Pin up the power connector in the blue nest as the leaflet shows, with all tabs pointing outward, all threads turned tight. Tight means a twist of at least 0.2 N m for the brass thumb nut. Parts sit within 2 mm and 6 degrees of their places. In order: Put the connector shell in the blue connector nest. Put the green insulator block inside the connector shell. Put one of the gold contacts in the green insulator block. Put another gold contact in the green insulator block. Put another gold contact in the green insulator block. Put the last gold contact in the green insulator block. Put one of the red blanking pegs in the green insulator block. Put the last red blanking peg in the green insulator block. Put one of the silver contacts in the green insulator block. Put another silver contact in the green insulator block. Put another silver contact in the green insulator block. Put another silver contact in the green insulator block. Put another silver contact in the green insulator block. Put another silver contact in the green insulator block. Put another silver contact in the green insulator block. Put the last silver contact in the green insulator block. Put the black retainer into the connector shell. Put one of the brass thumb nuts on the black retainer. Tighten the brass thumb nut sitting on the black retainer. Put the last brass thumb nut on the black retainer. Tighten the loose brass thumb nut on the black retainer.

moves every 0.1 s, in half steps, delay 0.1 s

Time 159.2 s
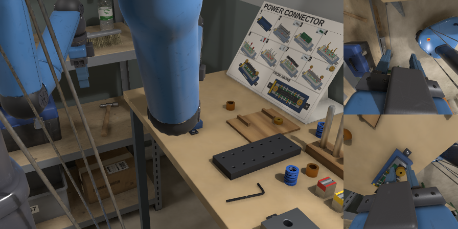C530 R508623466500600500482500402031e498582388 L428617499502599511520510402054e415590420

R500500500500390500500
R500498500500390500500
R500498500500390500500
R500500500500392500500
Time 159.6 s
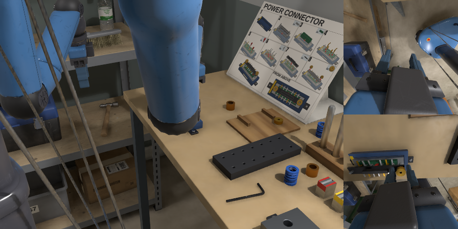C530 R508622466499600500561500421031e498582389 L428617499502599511520510402054e415590420

R501500498500392500500
R501500498500390500500
R500500500500390500500
R500500500500392500500
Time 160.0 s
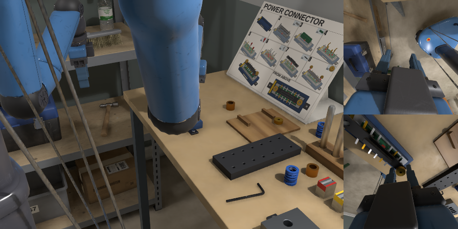C530 R509622465500600499600500493031e498582389 L428617499502599511520510402054e415590420

R500498500503392499500
R500498500502390501500
R500500500500390500500
R500500500501392498500
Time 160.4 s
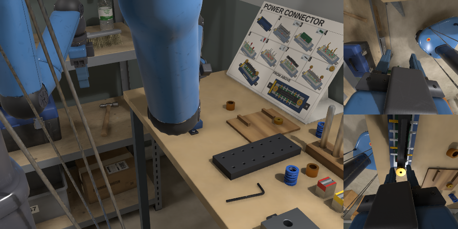C530 R509622466500600500572501569031e498582389 L428617499502599511520510402054e415590420

R498500499501390498500
R500498500500390500500
R500498500500392500500
R500500500500392500500
